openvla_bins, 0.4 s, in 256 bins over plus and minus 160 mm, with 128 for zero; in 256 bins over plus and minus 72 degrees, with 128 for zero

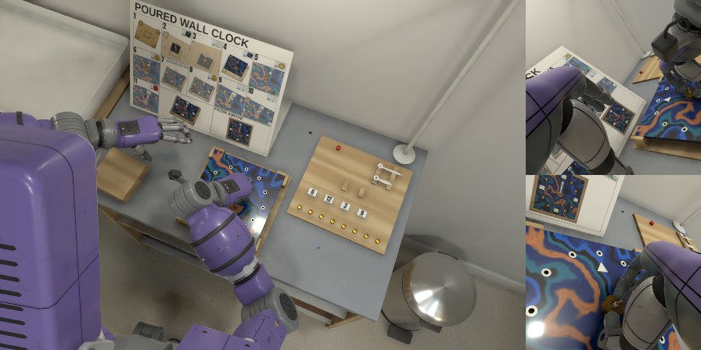R -71 55 1061, 0 38 92, 81 -54 23, 9, tips 17 30 107, 18 63 108, 7 45 63, -10 43 56. L -226 -64 994, 35 25 90, -88 41 23, 96, tips 15 9 124, 21 -102 125, 4 -102 125, -12 -103 122. Base. Camera 1033, 0 -38 -92

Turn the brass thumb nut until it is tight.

129 127 129 128 115 96 35 126 120 130 126 136 130 128 128 128 128 127 128 128 128 128 128 128 128 255 128 128 128 128 128 128 128 128 128 128 128 128 128 128 128
